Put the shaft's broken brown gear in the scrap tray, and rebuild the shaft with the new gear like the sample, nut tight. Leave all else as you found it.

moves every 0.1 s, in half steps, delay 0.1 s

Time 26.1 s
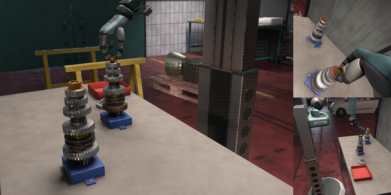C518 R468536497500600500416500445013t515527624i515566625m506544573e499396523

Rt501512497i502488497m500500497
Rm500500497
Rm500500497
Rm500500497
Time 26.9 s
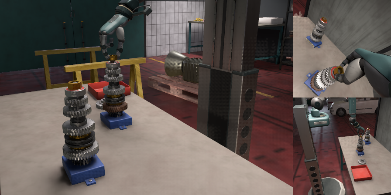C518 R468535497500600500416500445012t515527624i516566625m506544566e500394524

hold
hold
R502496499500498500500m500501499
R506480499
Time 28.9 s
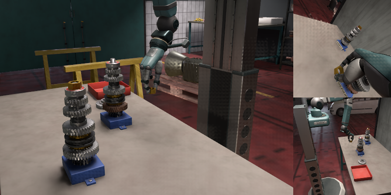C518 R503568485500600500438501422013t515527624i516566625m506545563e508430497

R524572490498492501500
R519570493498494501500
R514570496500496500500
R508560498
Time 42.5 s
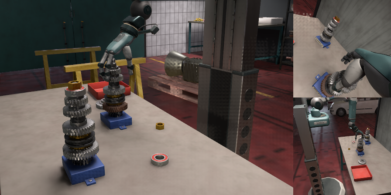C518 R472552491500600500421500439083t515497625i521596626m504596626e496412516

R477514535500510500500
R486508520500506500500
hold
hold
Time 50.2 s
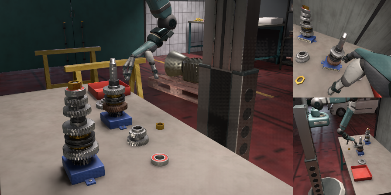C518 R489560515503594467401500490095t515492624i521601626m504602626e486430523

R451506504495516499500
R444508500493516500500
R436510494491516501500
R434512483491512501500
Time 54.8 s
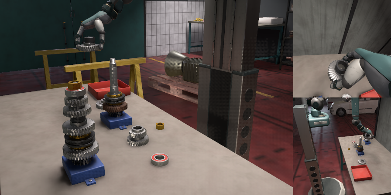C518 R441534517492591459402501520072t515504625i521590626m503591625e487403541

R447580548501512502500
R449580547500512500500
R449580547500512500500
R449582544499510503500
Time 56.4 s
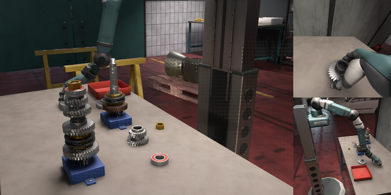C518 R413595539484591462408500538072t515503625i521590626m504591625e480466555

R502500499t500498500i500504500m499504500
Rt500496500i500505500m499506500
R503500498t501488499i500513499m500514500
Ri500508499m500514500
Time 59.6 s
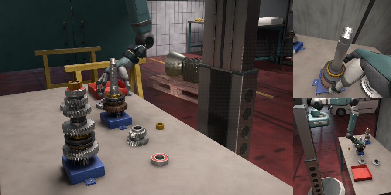C518 R467573500501591459400500497090t515493624i521596627m504601625e487439520

R500500493500498500500
hold
Rt500507500i500503498m500494500
Rt500513500i500496498m500488500
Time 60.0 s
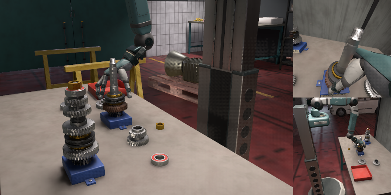C518 R467573498502591459400500496090t515493624i521596627m504601625e487439519

Rt500512500i500497498m500488500
Rt500511500i500496498m500488500
Rt500498500i500493499m500496500
Rt500498500i500489500m500501500
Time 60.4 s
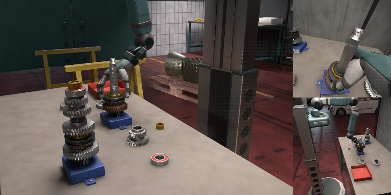C518 R468573498502591459400500496072t515503624i521591625m504589625e487439519

Rt500508500i500497500m500498500
Rt501526498i500490500m500493499
Rt503541494i500480499m500487498
Rt503544492i499475498m500485498
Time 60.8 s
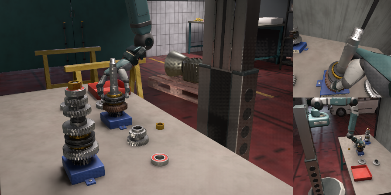C518 R468573498502591459400500496069t515504624i521588625m504589625e487439519

Rt504544491i499472497m500483498
hold
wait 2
R499484498
R497468499
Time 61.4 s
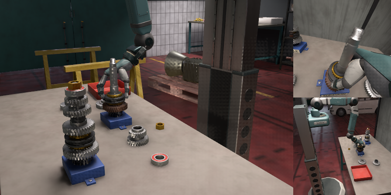C518 R468572498502591459400500495068t514506624i521588626m503589625e488438519

R498458501
R498454501
R500454500
R499446503
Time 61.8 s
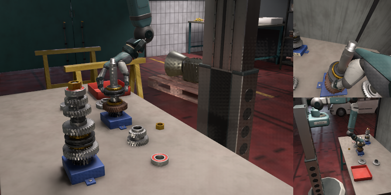C518 R468564498502591459400500496068t513505624i521588626m503589626e488430520

R499432503
R500424500
R500410500
R500400500
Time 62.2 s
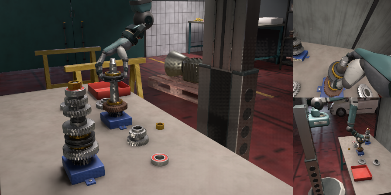C518 R467548498502591459400500496068t514505624i521588626m503588626e491414522

R503408501
R503424501
R502440499
R499454498
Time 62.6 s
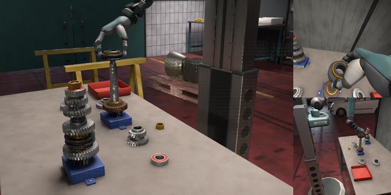C518 R467532498502591459400500496068t515505624i521588626m503588626e497397525

R489450502500502500500
R475444505500506500500
R445460514500510500500
R420486522500514500500
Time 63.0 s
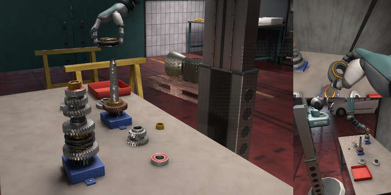C518 R461522499500591458400500500068t515505625i521588626m503588626e501389531

R409518524500514500500
R411542523500514500500
R424566522500512500500
R440580520501508502500
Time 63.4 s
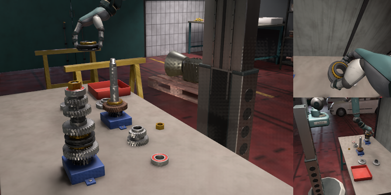C518 R442531503497591458400501510068t515505625i521588626m503588626e492399534

R450590518501506502500
R458596516499506503500
R463598515499506503500
R464598514500506500500
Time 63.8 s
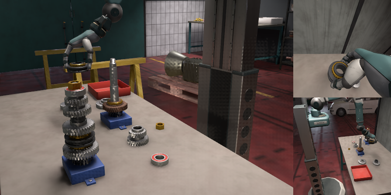C518 R432552506494591459401500514068t515505625i521588626m503588626e483419534

R468596512500504500500
R470592513501504502500
R474584511
R480576510
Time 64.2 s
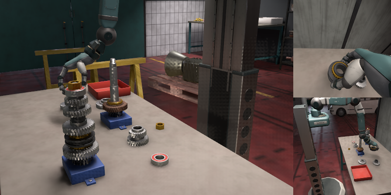C518 R426572508493591459401500517068t515505625i521588626m503588626e480441535

R486574508500502500500
R490572506498502501500
R496564505
R499552503
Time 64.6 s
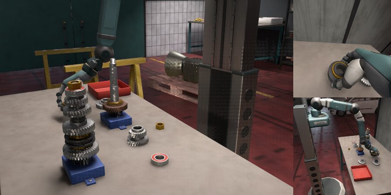C518 R423588509493591459402500518068t515505625i521588626m503588626e481458537

R499538503
R501528502t503534495i499479498m501487498
R501514502500500500500t501512500i500493500m501496500
Rt500499500i500501500m500501500
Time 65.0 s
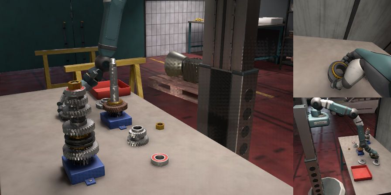C518 R423595509492591459402500518069t515505624i521588626m504589625e483465538

R501498502t500497500i500503500m500503500
R501496502t500496499i500505500m499505500
Rt500486499i500513500m500515500
Rt500488500m500510500
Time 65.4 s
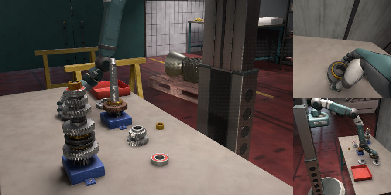C518 R423594509492591459402500518083t515498624i521596626m503596626e483464538

Rt500494500i500504500m501505500
Rt500501500i500498500
R500496500t500503501
R502480503
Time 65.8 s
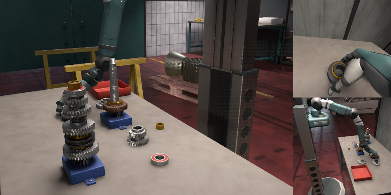C518 R423594509493591459402500518092t515492624i521597627m504601626e483464538

R507460508500502500500t500495499i500509498m500506500
R521448520
R534448531500504500500
R537466531500504500500m500501499
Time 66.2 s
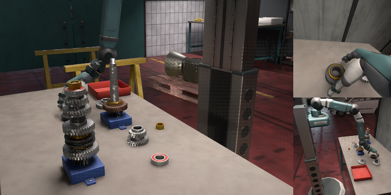C518 R427584513491591459402500520096t515488623i521603625m504606626e480452538

R537484527i500503499
R542496524500502500500
R550498526500502500500
R572498523
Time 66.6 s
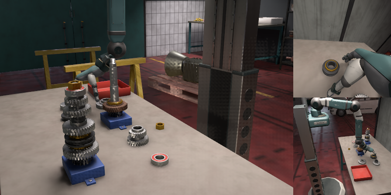C518 R437582519490591459402499522096t515487623i521606624m504606625e479448540

R586498516499498498500
R584498501500496500500
R570498489500492500500
R553500483500492500500
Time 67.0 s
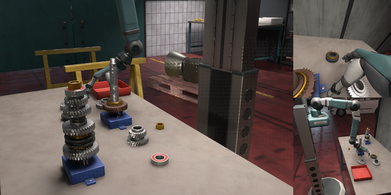C518 R454581520492591459402499519096t515487623i521606624m504606625e479447537

R540500481499492498500
R541500471499490498500
R545500459500486500500
R537500452500484500500
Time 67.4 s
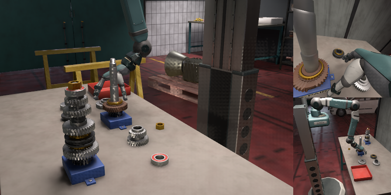C518 R463581515495591458401500511096t515487623i521606624m504606625e482448531

R523500449500486500500
R512502446499486498500
R506502443499486498500
R502502448500488500500
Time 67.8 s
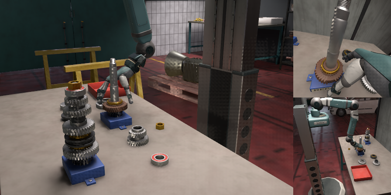C518 R467581503500591458400500500096t515487623i521606624m504606625e486448523

R502502460500490500500
R502500476
hold
hold
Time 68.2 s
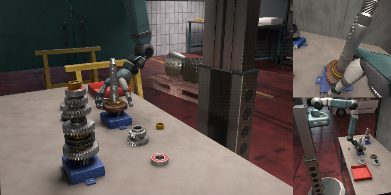C518 R467582498502591458400500496096t515487623i521606624m504606625e488447520

Rt500511501i500495501m500493500
Rt500517501i500488501m500487500
Rt500516501i500486501m500487500
Rt500500501i500488500m500487500
Rt500510501i500496501m500497500
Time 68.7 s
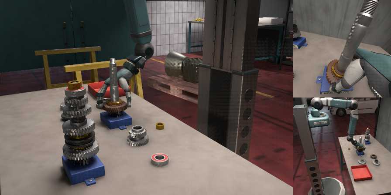C518 R467582498502591458400500496086t515497624i521597625m504598625e488447519

Rt502529500i500488502m500493500
Rt503547496i499480501m500490500
Rt503548495i499474501m501485500
Ri499472500m501484499
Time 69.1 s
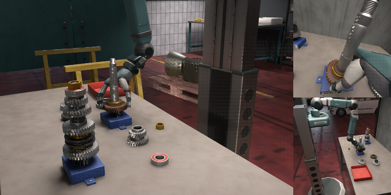C518 R468582498502591458400500496083t515498624i521596625m503597625e488447519

hold
Rt502546494
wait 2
R497486499
R497470499
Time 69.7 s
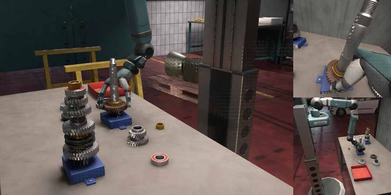C518 R468581498502591458400500496083t515498624i521596626m504597625e488447519

R497446499
R498422501
R497392502
R497380502
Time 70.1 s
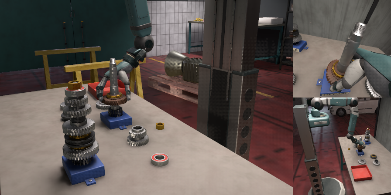C518 R468570498502591459400500496083t513498624i521596626m504597625e488432520

R498378501
R498380501
R500388500t506545494
R502400499
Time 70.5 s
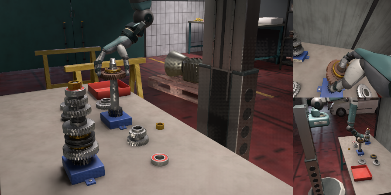C518 R467546498502591459400500496083t513499624i522596626m504597625e492409523

R500422500
R500440500
R500440500
R500434507500502500500
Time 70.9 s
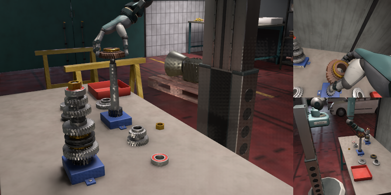C518 R467531498502591459400500496083t514499624i521596626m503597625e498395526

R495444538500508500500
R488464570498516501500
R484486591498522501500
R481504602500526500500
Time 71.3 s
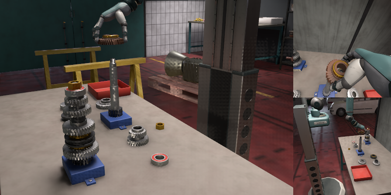C518 R465522508498591458400500505083t515499624i521596626m503597625e499388535

R483522605500528500500
R485532604500528500500
R485542600500526500500
R484548598500526500500
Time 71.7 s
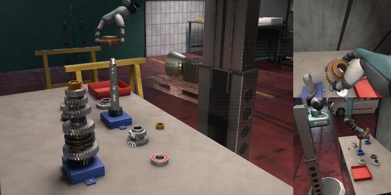C518 R461529530490591459403500525083t515499624i521596625m503597625e489396547

R487552596500526500500
R490554597501526502500
R489554595503524501500
R489554595502524499500i498471500m502483499
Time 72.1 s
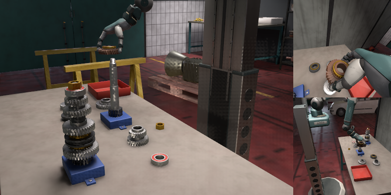C518 R458542550482591462410500544083t515499624i521596625m503597625e481410561

R491554594500526500500
R491554594501524502500
R490552592501524502500
R490552592500524500500
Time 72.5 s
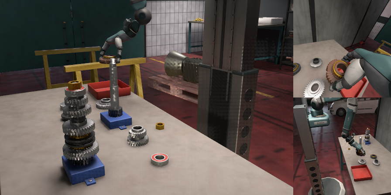C518 R455555569475591466420500559083t515499624i521596625m503597625e478423576

R492550584502520499500
R493546574502516499500
R494546564501514502500
R494546557501514502500
